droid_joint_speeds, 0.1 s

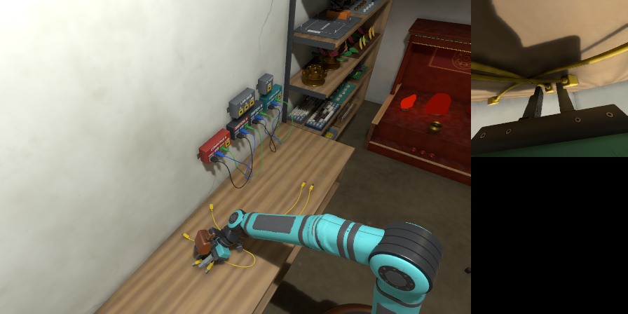R joints -3 6 121 71 49 -111, 705 198 15, 33 73 -60, -91 41 0, 27. Camera 213 449 1037, 52 -51 -68, -73 -68 -6

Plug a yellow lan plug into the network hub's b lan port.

[0.00, 0.00, 0.00, 0.00, 0.00, 0.00, 0.99]
